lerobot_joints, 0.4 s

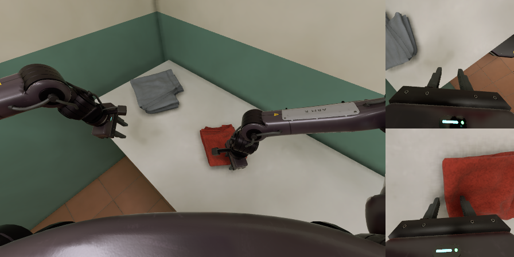R joints 94 43 -123 118 -58 -16 60, 387 -165 19, 10 2 -99, 98 19 10, 50. L joints 116 72 -120 121 -65 -2 46, 457 276 162, 26 -14 -96, -97 -1 -26, 40. Torso joints 736. Base. Head 0 54. Camera 128 1 637, 58 0 -81, 0 -100 0
{"right_j1.pos": 93.9, "right_j2.pos": 42.5, "right_j3.pos": -123.5, "right_j4.pos": 117.8, "right_j5.pos": -58.1, "right_j6.pos": -16.5, "right_j7.pos": 59.9, "right_grip.pos": 45, "left_j1.pos": 115.8, "left_j2.pos": 72.5, "left_j3.pos": -119.9, "left_j4.pos": 120.8, "left_j5.pos": -65.4, "left_j6.pos": -1.8, "left_j7.pos": 46.2, "left_grip.pos": 36, "t1.pos": 736.0, "forward.pos": 0.0, "left.pos": 0.0, "turn_left.pos": 0.0, "pan.pos": 0.0, "tilt.pos": 54.4}

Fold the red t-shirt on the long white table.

{"right_j1.pos": 93.5, "right_j2.pos": 42.3, "right_j3.pos": -124.7, "right_j4.pos": 117.0, "right_j5.pos": -56.0, "right_j6.pos": -17.1, "right_j7.pos": 59.0, "right_grip.pos": 45, "left_j1.pos": 116.0, "left_j2.pos": 72.2, "left_j3.pos": -120.2, "left_j4.pos": 120.7, "left_j5.pos": -65.3, "left_j6.pos": -1.7, "left_j7.pos": 46.2, "left_grip.pos": 36, "t1.pos": 735.6, "forward.pos": 0.0, "left.pos": 0.0, "turn_left.pos": 0.0, "pan.pos": 0.0, "tilt.pos": 54.3}
